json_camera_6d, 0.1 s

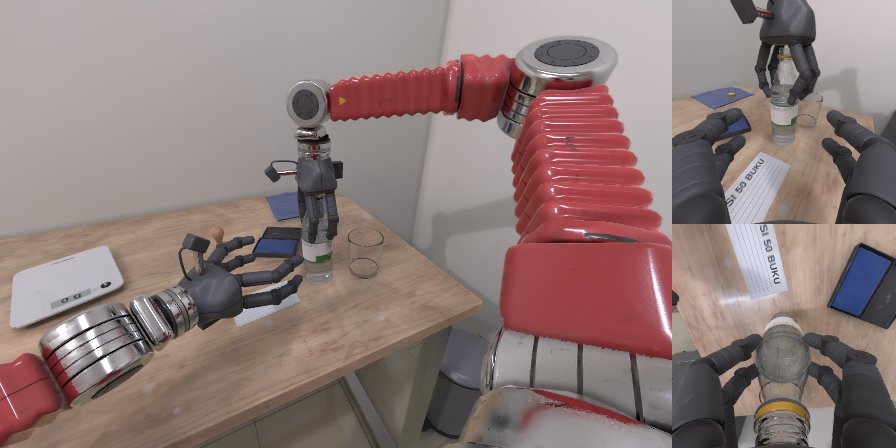R -39 8 559, 0 88 47, -31 -45 84, 45, tips 19 -32 146, 18 30 146, -18 29 146, -18 -31 146. L -112 62 462, 54 -28 79, 84 26 -48, 94, tips 18 55 146, 18 -55 147, -18 -55 147, -18 56 147. Camera 405, 0 -88 -48
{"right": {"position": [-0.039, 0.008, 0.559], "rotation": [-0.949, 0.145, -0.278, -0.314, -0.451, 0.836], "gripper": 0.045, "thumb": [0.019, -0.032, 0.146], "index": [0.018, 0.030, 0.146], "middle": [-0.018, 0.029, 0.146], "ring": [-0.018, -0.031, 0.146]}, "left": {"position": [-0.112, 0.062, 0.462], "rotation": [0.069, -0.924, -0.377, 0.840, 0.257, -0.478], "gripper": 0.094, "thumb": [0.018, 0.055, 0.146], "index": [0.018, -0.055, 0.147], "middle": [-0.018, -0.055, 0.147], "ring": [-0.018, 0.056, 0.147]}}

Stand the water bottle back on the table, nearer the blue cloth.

{"right": {"position": [-0.040, 0.001, 0.556], "rotation": [-0.949, 0.145, -0.279, -0.314, -0.451, 0.835], "gripper": 0.030, "thumb": [0.018, -0.021, 0.143], "index": [0.018, 0.013, 0.142], "middle": [-0.018, 0.013, 0.142], "ring": [-0.018, -0.013, 0.142]}, "left": {"position": [-0.112, 0.062, 0.462], "rotation": [0.069, -0.924, -0.377, 0.840, 0.257, -0.478], "gripper": 0.095, "thumb": [0.018, 0.055, 0.147], "index": [0.018, -0.055, 0.147], "middle": [-0.018, -0.055, 0.147], "ring": [-0.018, 0.056, 0.147]}}
